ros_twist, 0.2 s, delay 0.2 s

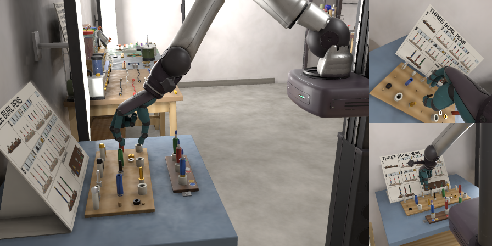R 624 125 144, 6 0 -100, 100 8 6, 33, tips 15 23 124, 24 71 126, 6 71 125, -10 40 66, -21 39 60. Base. Camera 542 1093 514, -6 -95 -32, -100 7 -1

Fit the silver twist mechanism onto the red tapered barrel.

twist: {linear: {x: 0.105, y: -0.003, z: -0.132}, angular: {x: -0.01, y: -0.04, z: 0.00}}
gripper: {position: 0.024}
thumb: {thumb_x: -0.004, thumb_y: -0.046, thumb_z: 0.015}
index: {index_x: 0.005, index_y: 0.006, index_z: 0.010}
middle: {middle_x: 0.000, middle_y: 0.007, middle_z: 0.008}
ring: {ring_x: 0.000, ring_y: -0.005, ring_z: 0.015}
little: {little_x: 0.000, little_y: -0.005, little_z: 0.010}
cmd_vel: {linear: {x: 0.000, y: 0.000}, angular: {z: 0.00}}
